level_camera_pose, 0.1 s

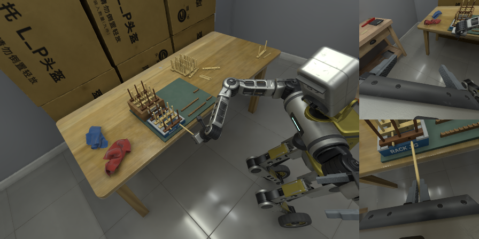R -26 858 640, -44 75 50, 74 0 67, 6. L 330 565 182, -85 50 15, 36 36 86, 110. Base. Camera 912, -10 74 67, 99 13 0
R493715410456575550574500567006 L582641295415550515536536586110 B500500500

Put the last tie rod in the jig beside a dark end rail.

R492715410455574549574500567000 L582641296
